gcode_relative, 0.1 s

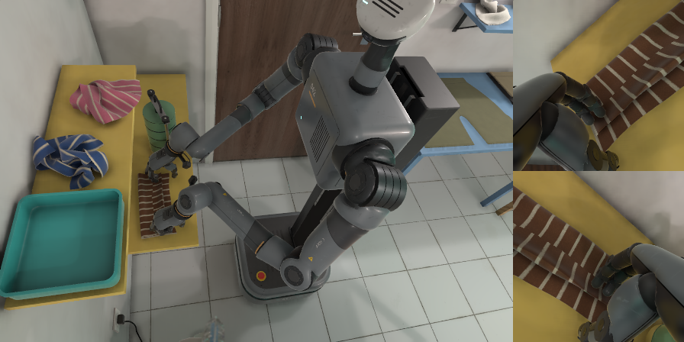R 541 -152 25, -11 0 -99, 99 1 -11, 47, tips 17 15 124, 26 78 125, 6 78 124, -13 40 67. L 524 47 27, -12 0 -99, -99 0 12, 47, tips 17 -15 124, 26 -78 125, 6 -78 124, -13 -41 66. Base. Camera 456 503 1026, -21 -53 -82, -97 18 14

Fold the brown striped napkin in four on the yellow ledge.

T1 G91 G1 X-5.0 Y-0.6 Z0.2 A0.0 B0.0 C0.0 S47.2
T2 G91 G1 X-5.1 Y-0.3 Z0.2
